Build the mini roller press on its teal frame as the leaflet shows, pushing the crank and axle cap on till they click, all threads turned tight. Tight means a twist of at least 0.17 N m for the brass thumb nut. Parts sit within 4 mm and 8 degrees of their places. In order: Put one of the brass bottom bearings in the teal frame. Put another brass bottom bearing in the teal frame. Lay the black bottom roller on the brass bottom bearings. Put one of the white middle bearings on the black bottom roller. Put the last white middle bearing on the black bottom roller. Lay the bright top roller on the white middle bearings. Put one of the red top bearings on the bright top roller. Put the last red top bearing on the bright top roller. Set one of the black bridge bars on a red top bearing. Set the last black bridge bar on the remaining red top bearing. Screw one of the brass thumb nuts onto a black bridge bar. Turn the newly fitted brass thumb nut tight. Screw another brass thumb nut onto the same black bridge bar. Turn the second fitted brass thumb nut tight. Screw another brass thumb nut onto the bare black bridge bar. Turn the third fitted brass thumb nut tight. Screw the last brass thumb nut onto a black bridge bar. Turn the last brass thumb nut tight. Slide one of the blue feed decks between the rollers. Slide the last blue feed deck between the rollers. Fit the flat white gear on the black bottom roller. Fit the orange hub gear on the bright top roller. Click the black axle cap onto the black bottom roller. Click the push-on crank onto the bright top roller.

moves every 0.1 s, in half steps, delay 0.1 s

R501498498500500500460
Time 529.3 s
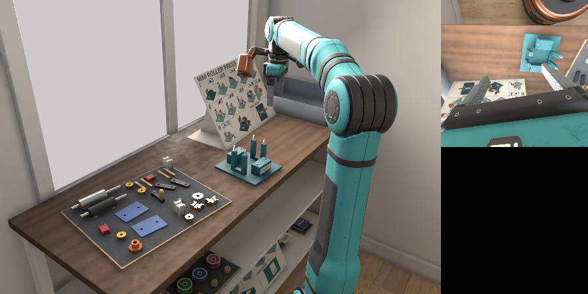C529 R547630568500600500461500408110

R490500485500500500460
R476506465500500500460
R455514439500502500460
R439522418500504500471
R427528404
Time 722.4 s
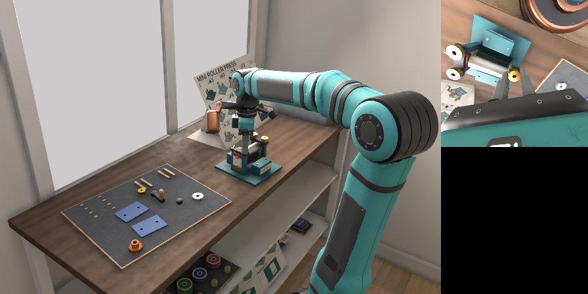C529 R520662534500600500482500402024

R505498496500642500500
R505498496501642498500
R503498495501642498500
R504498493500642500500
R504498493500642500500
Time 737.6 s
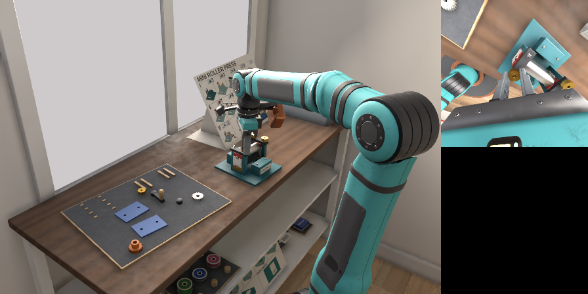C529 R521662534500600501496499600023

R500496496500642500500
R500496496500634500500
R500496496500594500500
R502496497500550500500
hold
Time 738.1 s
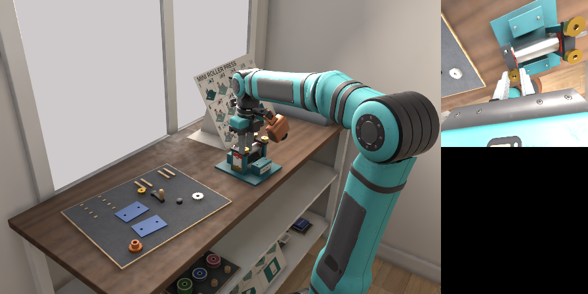C529 R521662534500600500576500564023

hold
hold
R502496497500500500510
R502496497500500500507
hold
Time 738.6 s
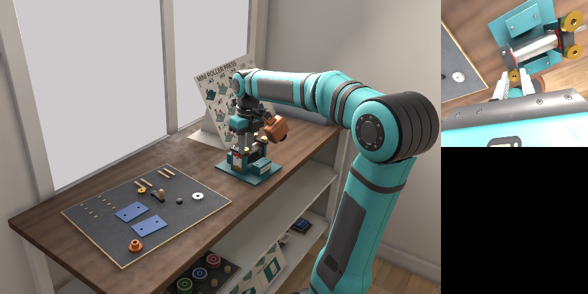C529 R521662534500600500579500562032

hold
R500498500500492500500
R501498498500454500500
R501498498500410500500
R501498498500376500500
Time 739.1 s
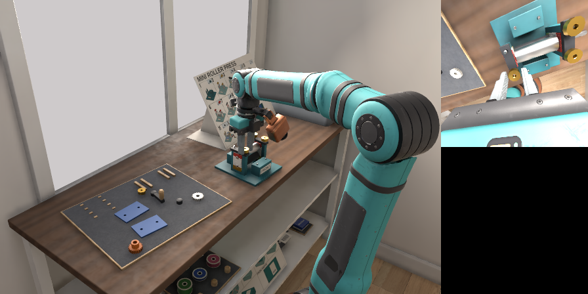C529 R521662534500600500570500572030

R501498498500362500500
R501498498500360500500
R501498498500360500500
R501498498500360500500
R501498498500360500500
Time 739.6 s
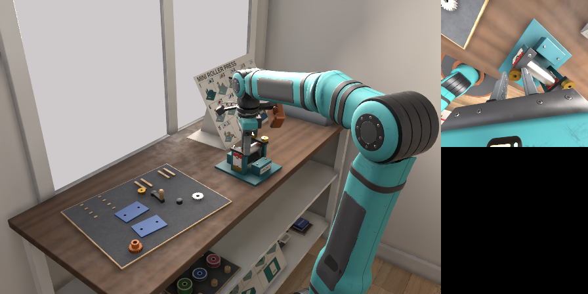C529 R521662534500600500476500597030

R501498498500360500500
R501498498500360500500
R501498498502360501500
R501498498501360503500
R502496497499360502500
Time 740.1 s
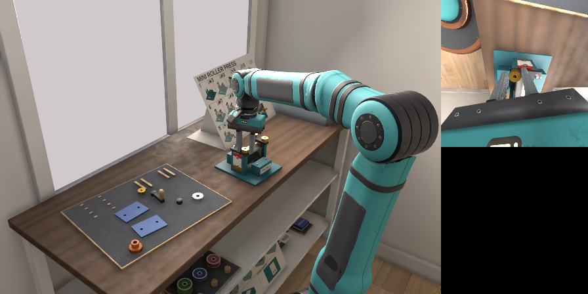C529 R521662534501600500404501528030

R502496497500360500500
R501498498500360500500
R501498498500360500500
R501498498499360502500
R501498498499360502500
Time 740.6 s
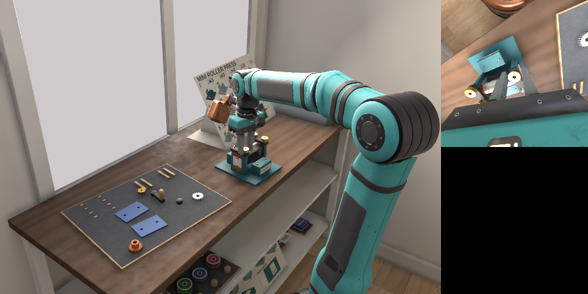C529 R521662534501600500428501431030

R503498499499360502500
R501498498500360500500
R501498498500362500500
R501498498498368499500
R501498498498408499500
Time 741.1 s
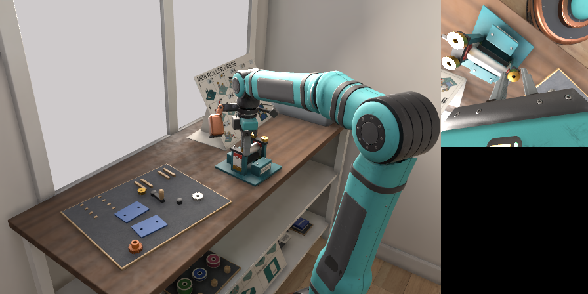C529 R521662534500600501523501403030

R501498498498452499500
R501498498500484500500
R501498498500496500483
hold
hold
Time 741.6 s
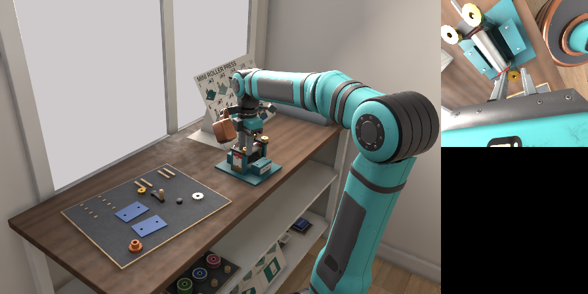C529 R521662534500600500553500415023

R502498497500502500500
R502498497500508500500
R502498497500544500500
R502498497500584500500
R502498497500614500500
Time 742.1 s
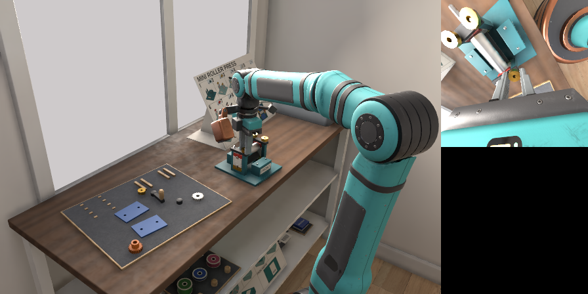C529 R521662534500600500541500409023

R502498497500626500500
R502498497500630500500
R502498497500630500500
R502498497500630500500
R502498497503630499500
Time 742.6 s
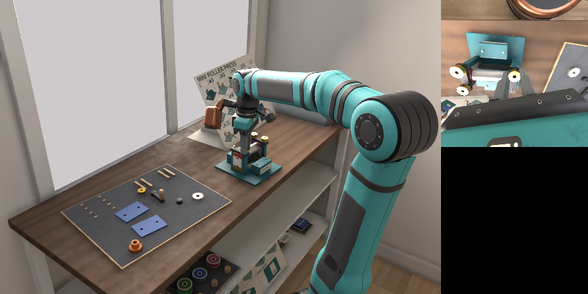C529 R521662534500600500444500417023

R502498497501630498500
R502498497501630498500
R502498497501628498500
R502498497501628498500
R502498497501630498500
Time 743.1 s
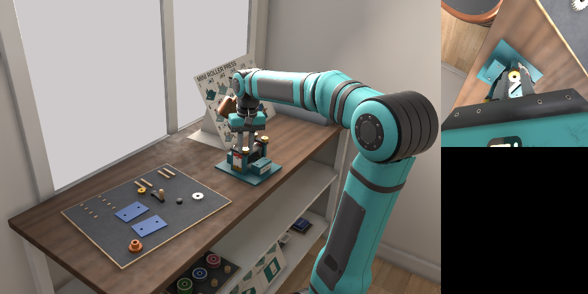C529 R521662534500600500400500498023

R502498497501630498500
R502498497501630498500
R502498497501630498500
R502498497500630500500
R502498497500630500500
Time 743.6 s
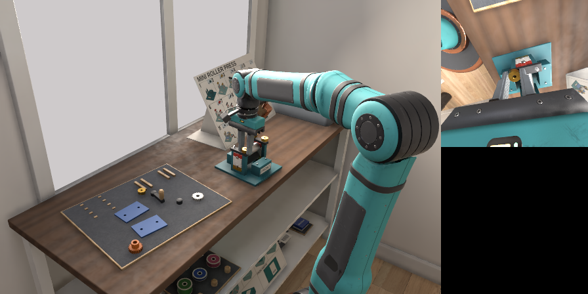C529 R521662534500600500433500574023

R502498497500630500500
R502498497500630500500
R503498495500630500500
R503498495500624500500
R503498495498590499500
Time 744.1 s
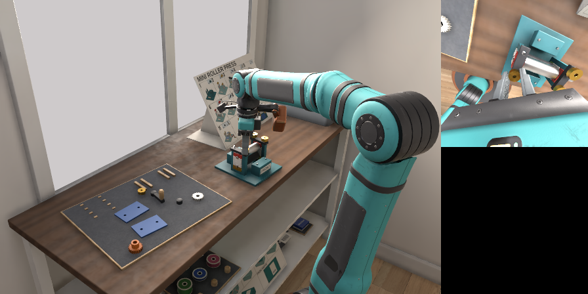C529 R521662534500600501521499598024

R500498496498550499500
hold
hold
hold
R502498497500500500510
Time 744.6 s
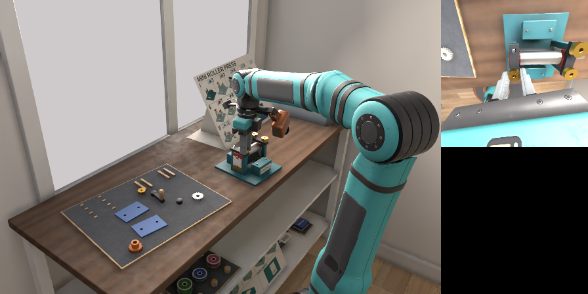C529 R521662534501600500549499587024

R502498497500500500506
hold
hold
R501492498
R501472498
R497448498500498500506
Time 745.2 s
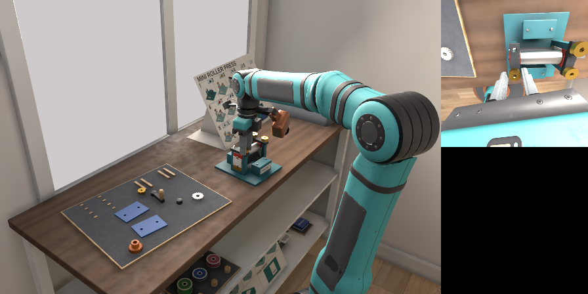C529 R521662534501600500549499587030

R477430491500488500500
R450424482499474502500
R410440468499456502500
R376462455499444502500
R352486448500434500500
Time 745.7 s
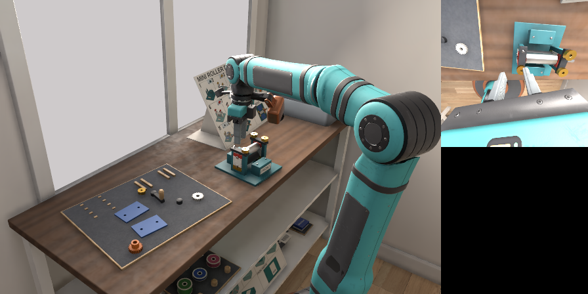C529 R514650531500600500537500593036

R344504445500430500500
R342520444499428502500
R342530444499428502500
R344538445498430503500
R347544445499430502500
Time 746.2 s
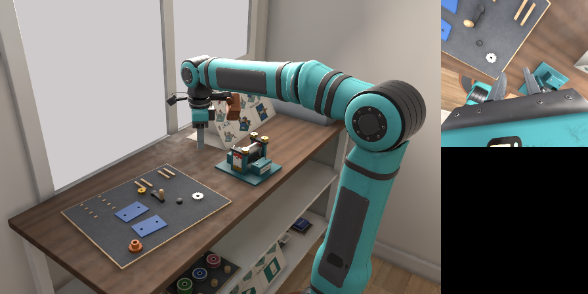C529 R481650520501600500488500599036

R350554447499430502500
R357560448499430502500
R371564454498436503500
R393566460498446503500
R426560473500466504500
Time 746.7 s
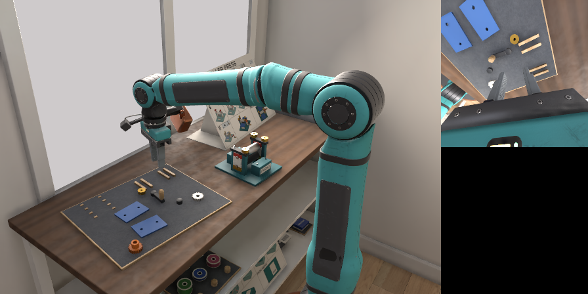C529 R450662509501600500440501580036

R453552482501482503500
R477534491
hold
hold
hold
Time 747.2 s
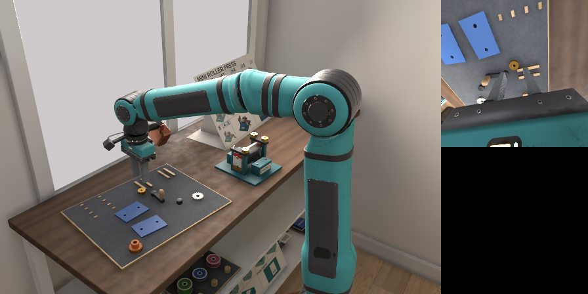C529 R439672505500600500428500570036

hold
R501518498
R501536498
R502550497
R502548497
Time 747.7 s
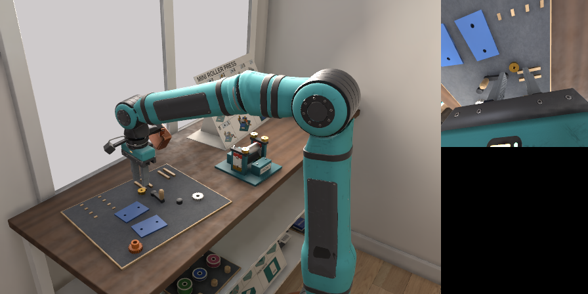C529 R439677505500600500429500570036

R504542498
R503536499
R502522501
hold
R501500498
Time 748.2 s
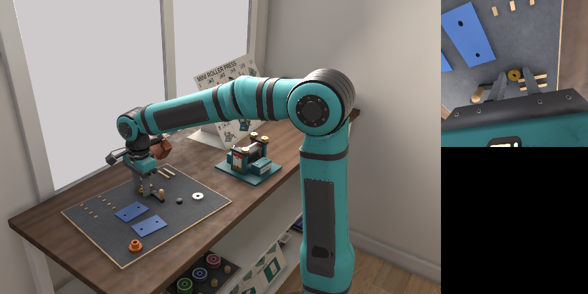C529 R439684505500600500429500570036

R501498498500500500464
hold
hold
hold
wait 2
R501474498
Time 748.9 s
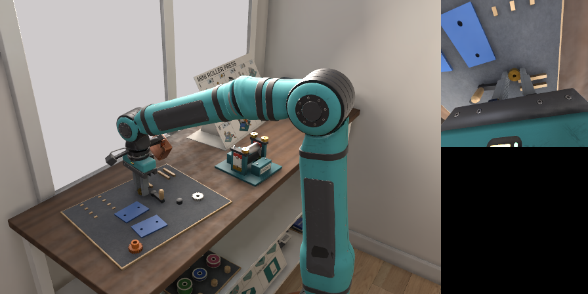C529 R439684505500600500429500570024

R503452499500498500500
R510436503500488500500
R519440507500474500500
R530450513500450500500
R538458518500430500500
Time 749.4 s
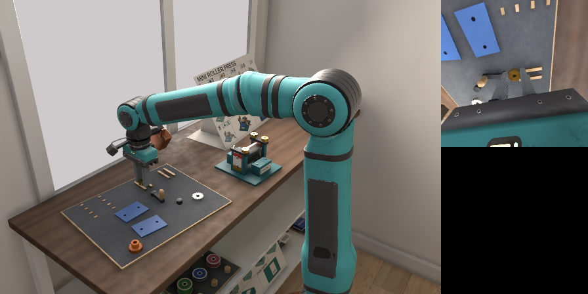C529 R441675506500600500422500563024

R546464520500416500500
R550468522500410500500
R551470523500410500500
R553472524500408500500
R555474525500408500500
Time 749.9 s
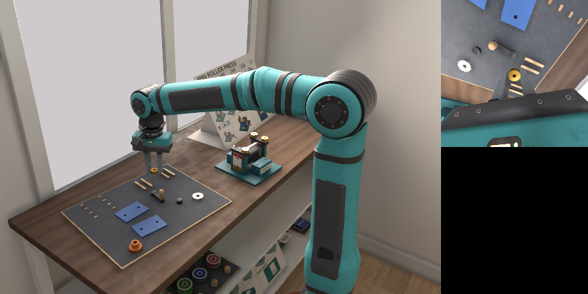C529 R452667511500600500400500499024

R555478525500408500500
R555478525500408500500
R555478525500408500500
R555480525500408500500
R555480525500408500500
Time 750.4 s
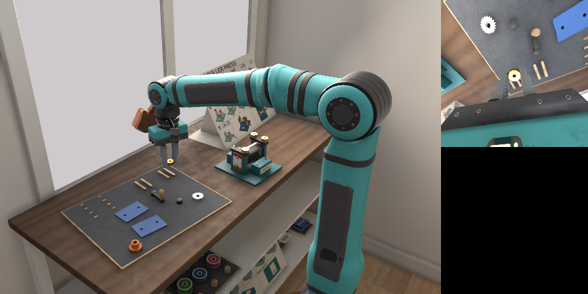C529 R462663517500600500420500441024

R555480525500408500500
R555480525500408500500
R555482525500408500500
R556484524500408500500
R557484525500408500500
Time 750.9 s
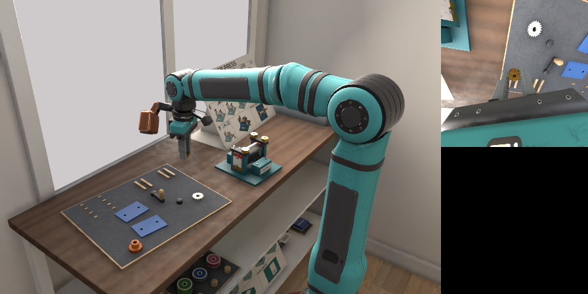C529 R473660522500600500476500403024

R557484525500408500500
R556486526500408500500
R556486526501408498500
R556486526501406498500
R556486524501406498500
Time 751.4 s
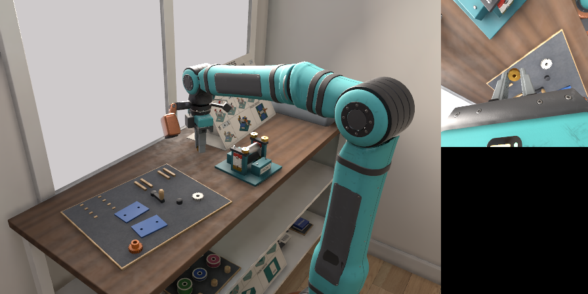C529 R486657529500600500549500413024

R557488525500408500500
R557490525498408499500
R556490526498408499500
R556492526501408498500
R556492526501408498500
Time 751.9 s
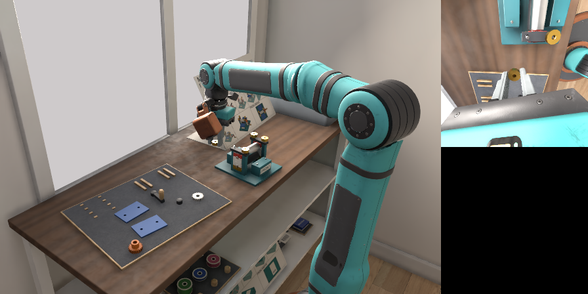C529 R497655534499600499591500458024

R555494525501410498500
R550496522501418498500
R544500519501430498500
R543506518501454498500
R539510516500476500500
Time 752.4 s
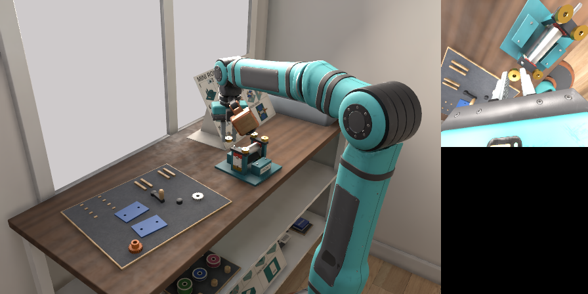C529 R508655539500600500598500518024

R528510512
hold
hold
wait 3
R501496498500498500500
R500496496
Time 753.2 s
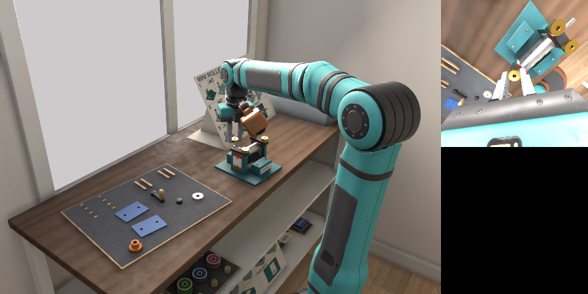C529 R512657542500600499597500524024

hold
hold
hold
hold
R501502498
R502508497
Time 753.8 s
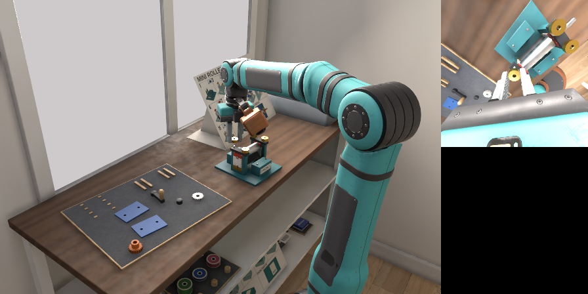C529 R512657541500600499597500525024

R502512497
R502512497
R502512497
R501512498
R501512498
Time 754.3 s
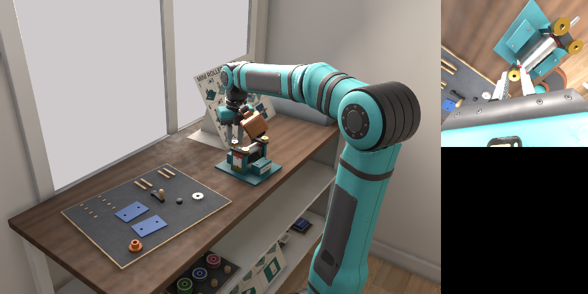C529 R512659541500600499597500525024

R501510498502500501500
hold
hold
hold
R502502497500546500500
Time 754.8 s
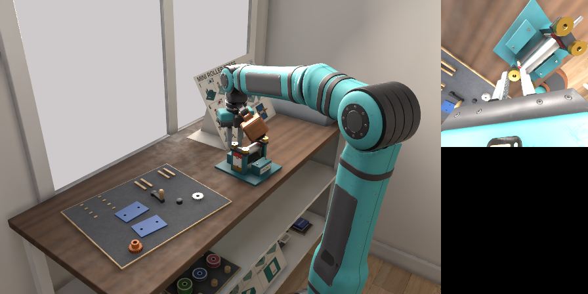C529 R512661541500600500597500525024

R502502497500592500500
R502502497500630500500
R502502497500638500500
R502502497500640500500
R502502497500640500500
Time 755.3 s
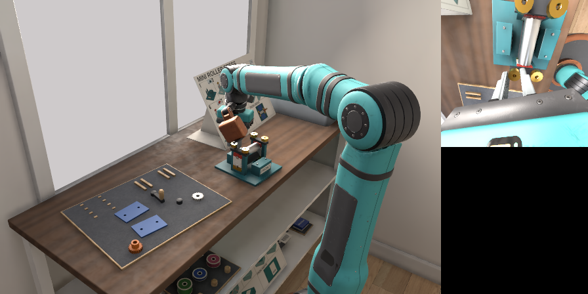C529 R512661541500600500589500455024

R502502497500642500500
R503502495500642500500
R503502495500642500500
R503502495500642500500
R503502495500642500500
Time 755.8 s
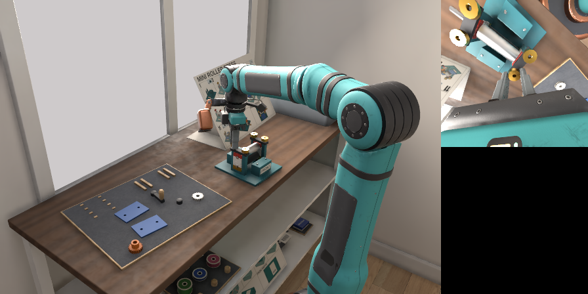C529 R512661542500600500505500400024

R504502493500640500500
R504502493500640500500
R504502493500640500500
R504502493498642499500
R504502493498642499500
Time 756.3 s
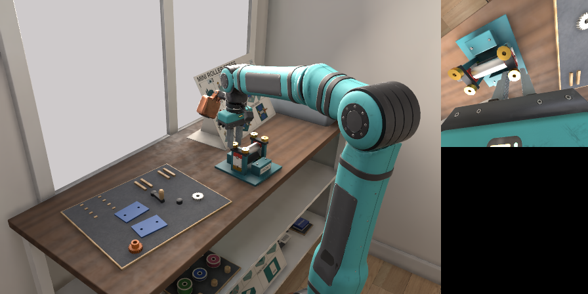C529 R512661542499600501417500445024

R502502492498642499500
R502502492498640499500
R502502492498640499500
R502502492498640499500
R501502491498642499500
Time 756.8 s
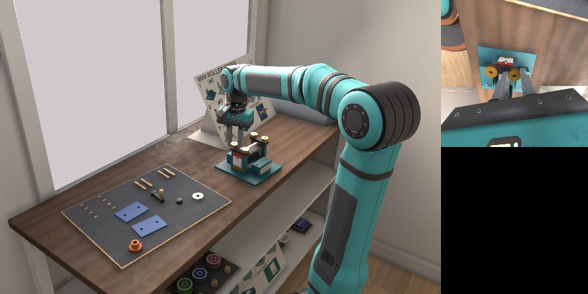C529 R512661542500600501410500544024

R500502493497642501500
R500502493499642502500
R500502493499640502500
R500502493500640500500
R500502493498640499500
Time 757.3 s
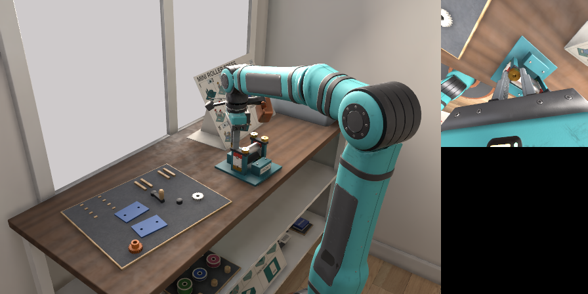C529 R512661542500600501503499600024

R499500495497642501500
R500500496497634501500
R500500496499594502500
R500500496499550502500
hold
